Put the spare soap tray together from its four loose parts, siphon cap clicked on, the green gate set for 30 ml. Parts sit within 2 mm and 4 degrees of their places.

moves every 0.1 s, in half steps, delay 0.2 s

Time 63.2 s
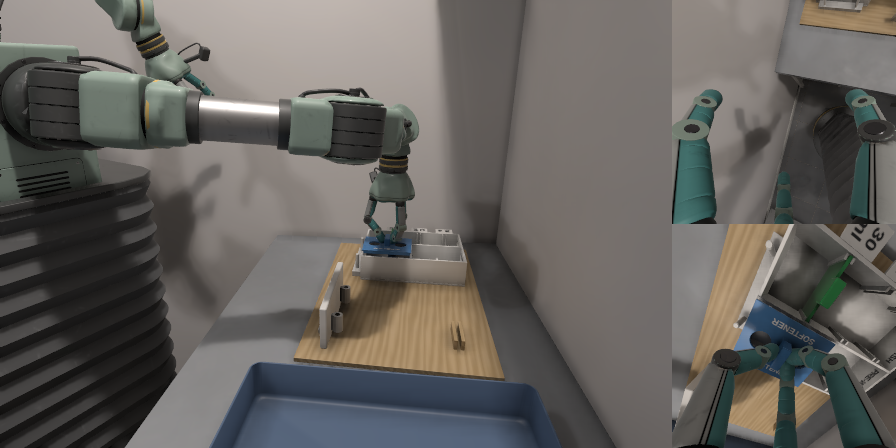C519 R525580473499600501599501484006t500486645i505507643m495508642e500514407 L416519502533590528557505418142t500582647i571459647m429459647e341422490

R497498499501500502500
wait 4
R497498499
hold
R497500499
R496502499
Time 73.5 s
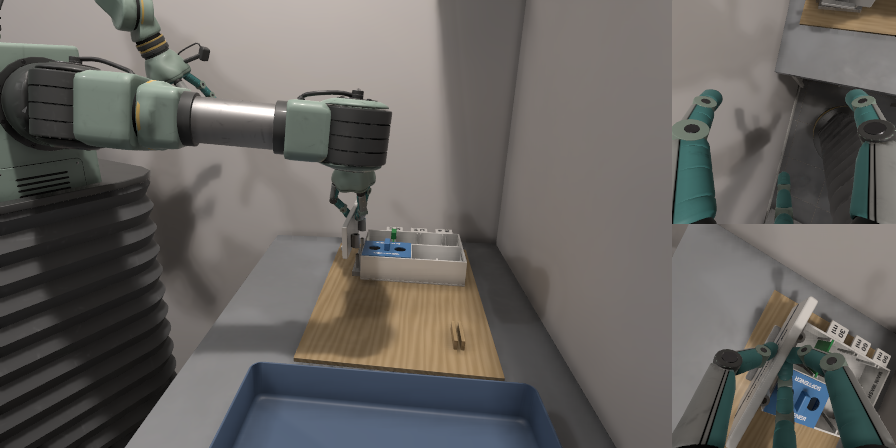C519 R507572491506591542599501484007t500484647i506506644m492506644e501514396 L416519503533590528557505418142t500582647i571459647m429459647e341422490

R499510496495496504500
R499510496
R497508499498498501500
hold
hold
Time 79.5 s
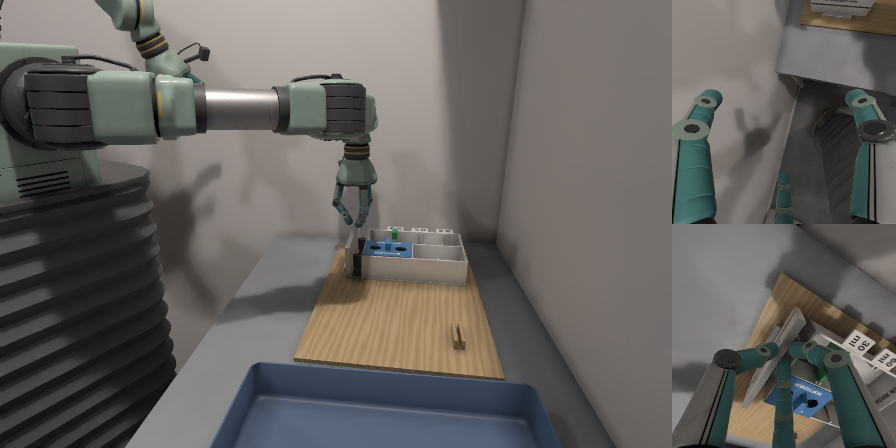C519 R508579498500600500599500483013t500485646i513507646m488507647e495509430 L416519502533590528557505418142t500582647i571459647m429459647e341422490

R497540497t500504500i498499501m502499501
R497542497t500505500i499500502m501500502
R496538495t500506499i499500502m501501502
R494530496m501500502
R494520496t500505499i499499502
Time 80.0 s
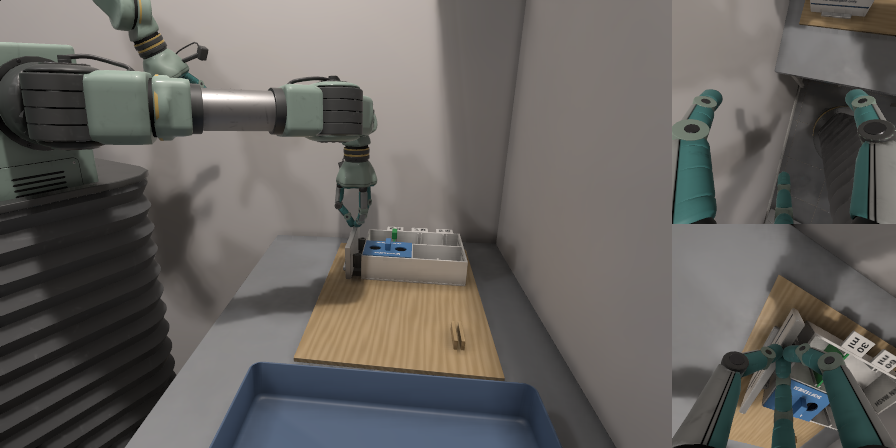C519 R508579499501600502599499483000t500490647i507504645m494502644e495510430 L415518502533590528557505418142t500582647i571459647m429459647e341422490

R496506495i498498501m502499501
R496494493i498498501
R496484493t500509496i495496497m506497497
R494476496t500521487i480487484m521488484
R495476498t500531477i467481468m533481468
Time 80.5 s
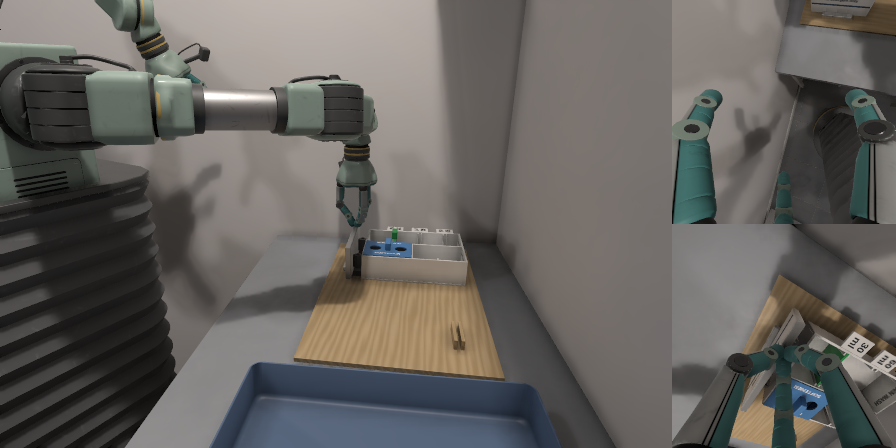C519 R508579499500600500599500483000t500492648i506504646m494503646e495509430 L416519503533590528557505418142t500582647i571459647m429459647e341422491

Rt500533475i465479464m535480464
R495492498
Ri466480465
hold
R497496499t500530476i467480466m534480466
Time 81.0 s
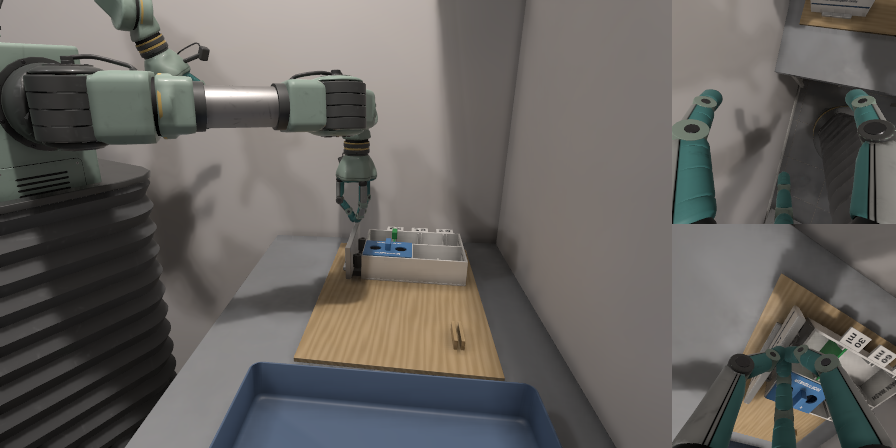C519 R508576498500600500599500483000t500495647i505504645m495503645e495507430 L416519502533590528557505418142t500582647i571459647m429459647e341422490

R497484499t500515487i481487481m520488481
R497468499t500483499i512505499m489507499
R495436498t500464501i536519502m465521502
R492408494t500460501i536520503m465522503
R476392481t500472501i528516502m472516502
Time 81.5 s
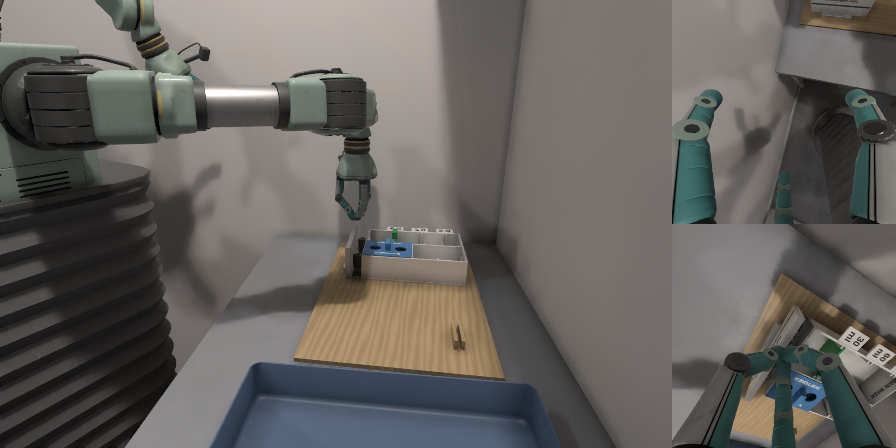C519 R508574498500600500599500483000t500491645i506503643m494502643e495506429 L416519503533590528557505418142t500582647i571459647m429459647e341422490

R460390463t500488499
R445404445m495503500
R439418439i501501500m499501500
R448442448
R462462464
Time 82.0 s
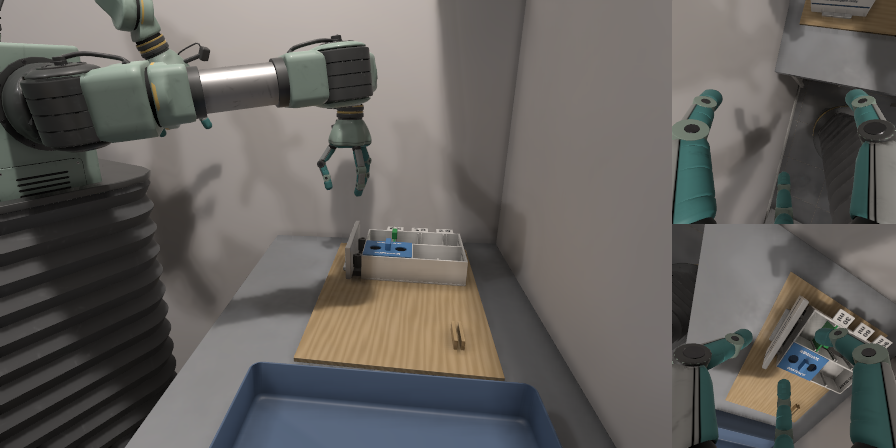C519 R503554493500600500599500483081t500452646i542523647m458524647e497494423 L416519503533590528557505418142t500582647i571459647m429459647e341422490

R479480482t500501501i499500500m500499500
hold
Rt500501500
hold
hold
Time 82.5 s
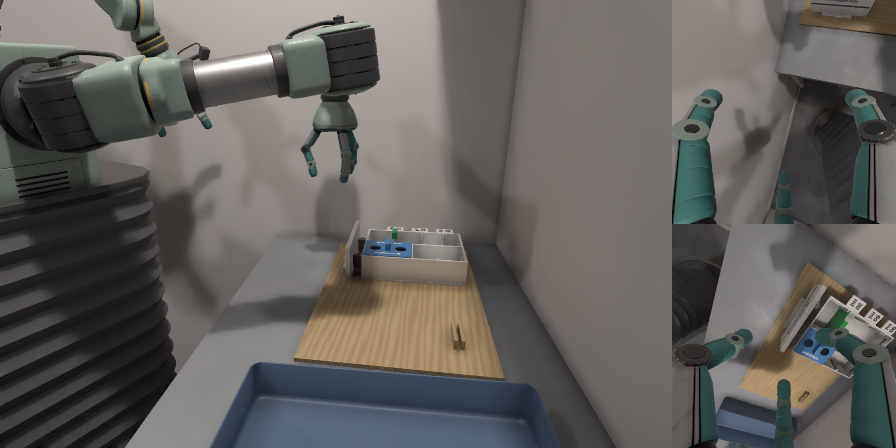C519 R496546486500600500599500483081t500452647i542524647m458524647e498490416 L416519502533590528557505418142t500582647i571459647m429459647e341422490

hold
hold
hold
hold
hold
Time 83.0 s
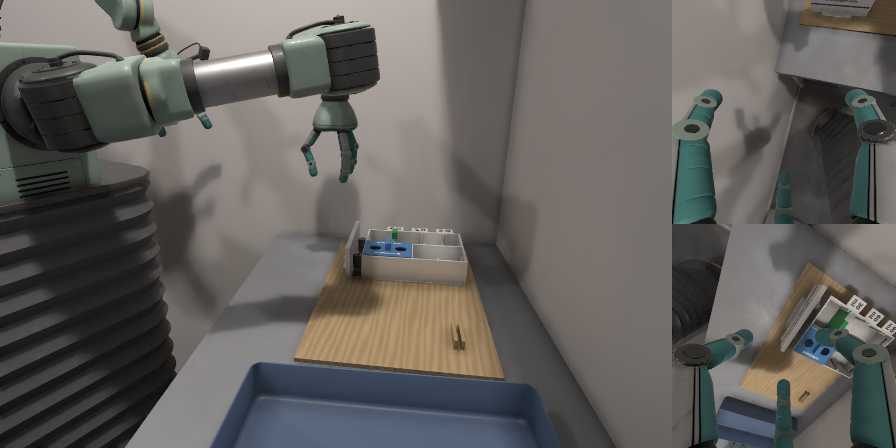C519 R496546486500600500599500483080t500452647i542524647m458524647e498490416 L416519502533590528557505418142t500582647i571459647m429459647e341422490

hold
hold
hold
hold
hold
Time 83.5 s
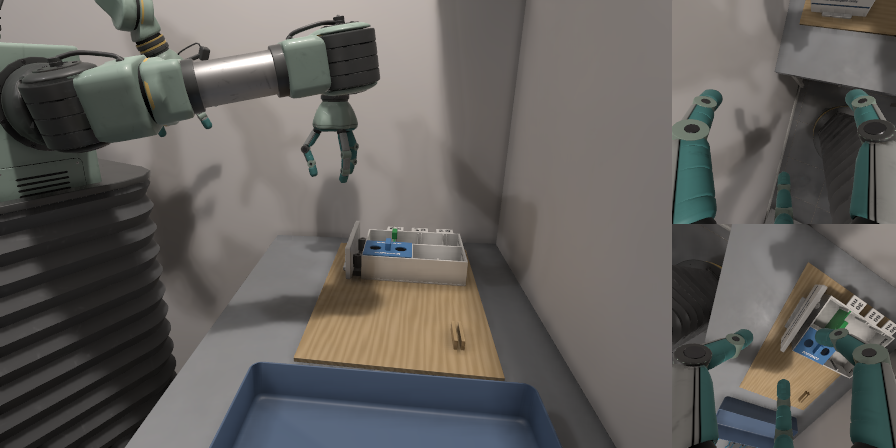C519 R496546486500600500599500483080t500452647i542524647m458524647e498490416 L416519502533590528557505418142t500582647i571459647m429459647e341422490

done
